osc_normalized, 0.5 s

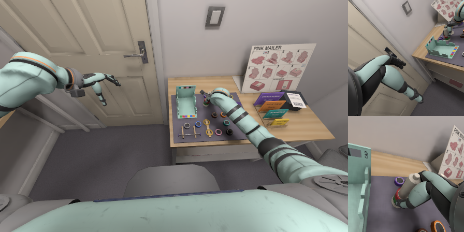R 570 -250 860, 23 26 -94, 76 -65 1, 34, tips 12 15 105, 20 61 105, 5 63 105. L 424 220 1098, 3 -19 -98, -93 36 -10, 81, tips 13 10 103, 18 -89 104, 3 -90 105. Base. Camera 93 -4 1434, 53 -3 -84, -6 -100 0

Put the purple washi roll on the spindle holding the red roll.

[-0.044, -0.046, 0.288, -0.039, 0.017, 0.079, -0.21, 0.002, -0.036, 0.000, -0.001, 0.059, 0.001, 0.000, 0.047, 0.001, 0.000, 0.000, 0.000, 0.000, 0.000, 0.000, -1.00, 0.000, 0.000, 0.000, 0.000, 0.000, 0.000, 0.000, 0.000, 0.000, 0.000, 0.000, 0.000]
